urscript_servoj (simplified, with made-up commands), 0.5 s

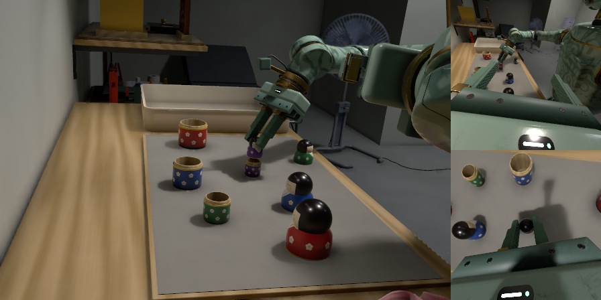R joints 88 49 -76 113 -130 71 -3, 577 -129 90, 41 42 -81, 73 -68 2, 27. L joints 19 57 29 122 -66 96 -79, 378 268 299, 6 -99 -13, -99 -5 -9, 110. Torso joints 198. Camera 464 762 367, 19 -93 -32, -97 -22 7
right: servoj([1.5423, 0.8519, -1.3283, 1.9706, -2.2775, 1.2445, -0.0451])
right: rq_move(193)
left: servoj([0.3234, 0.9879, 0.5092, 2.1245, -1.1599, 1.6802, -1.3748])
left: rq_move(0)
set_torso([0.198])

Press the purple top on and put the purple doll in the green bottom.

right: servoj([1.4860, 0.8458, -1.3419, 1.9492, -2.3131, 1.1905, -0.0343])
right: rq_move(255)
left: servoj([0.3277, 0.9900, 0.5013, 2.1211, -1.1598, 1.6776, -1.3759])
